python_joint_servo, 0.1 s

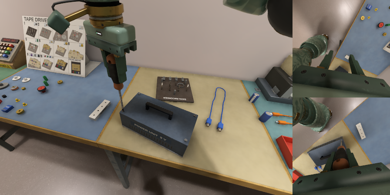R joints 135 -5 -97 68 -95 114 -108, 486 79 1073, 0 1 -100, 62 78 1, 33. L joints 146 64 -99 101 -129 153 -113, 439 361 1124, 0 0 -100, 100 0 0, 50. Torso joints 217. Base. Head 0 43. Camera 203 0 1256, 73 0 -68, 0 -100 0
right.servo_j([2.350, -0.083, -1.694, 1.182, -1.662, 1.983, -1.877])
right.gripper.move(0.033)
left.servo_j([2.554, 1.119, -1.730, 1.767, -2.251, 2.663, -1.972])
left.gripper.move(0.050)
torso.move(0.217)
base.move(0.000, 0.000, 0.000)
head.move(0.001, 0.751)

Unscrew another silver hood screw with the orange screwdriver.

right.servo_j([2.353, -0.087, -1.707, 1.177, -1.647, 1.975, -2.281])
right.gripper.move(0.000)
left.servo_j([2.554, 1.119, -1.730, 1.766, -2.251, 2.663, -1.973])
